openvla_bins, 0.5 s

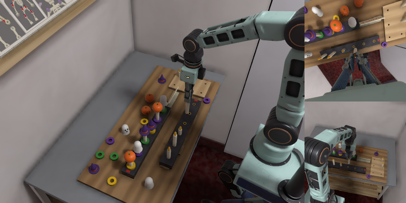R 152 -19 1141, 2 68 73, 43 -67 61, 9. Base. Camera 1035, -1 -68 -73

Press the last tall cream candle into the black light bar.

126 144 139 128 128 128 0 128 128 128
